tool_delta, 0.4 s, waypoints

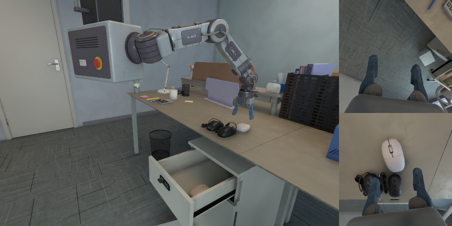R 363 273 803, -1 100 0, 71 1 -71, 72. L -329 148 1296, 0 100 0, 81 0 -59, 72. Base. Camera 1073, 0 31 95, 100 0 0

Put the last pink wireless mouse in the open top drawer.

R519502550500500501500 B500500500
